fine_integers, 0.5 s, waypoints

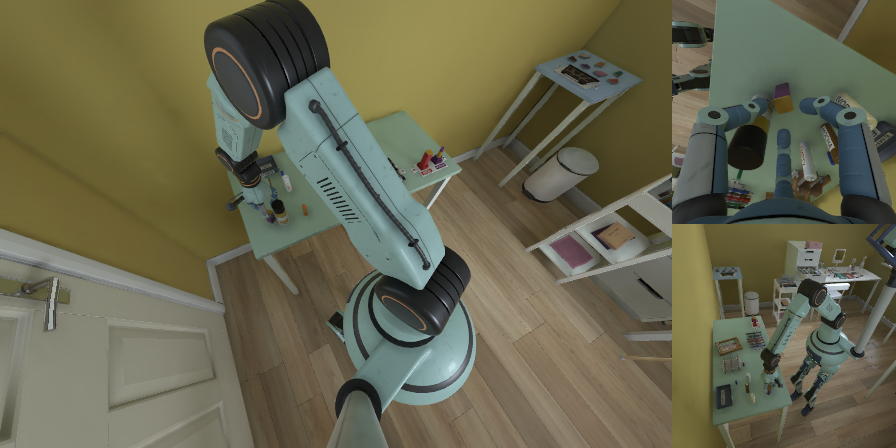R 483 52 85, 0 0 -100, 91 -41 0, 42, tips 0 -29 146, 25 15 146, -25 15 147. Base. Camera 18 165 744, 34 -33 -88, -70 -72 0
48328,5188,8461,26371,17013,-25,4193,0,-2874,14615,2476,1472,14643,-2548,1457,14674,0,0,0

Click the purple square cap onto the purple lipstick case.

48258,5315,6661,25109,18822,10,4194,0,-2874,14613,2463,1474,14648,-2552,1468,14669,2,-2,0
